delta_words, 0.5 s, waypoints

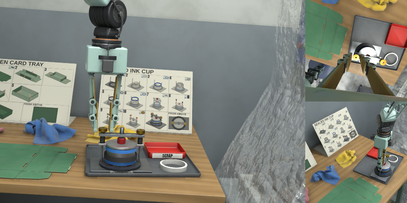R -134 304 1195, 1 100 -1, 98 0 22, 36. Camera 451, 1 18 98, 100 -7 0

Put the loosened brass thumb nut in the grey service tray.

R left 1 ccw 27 close 16
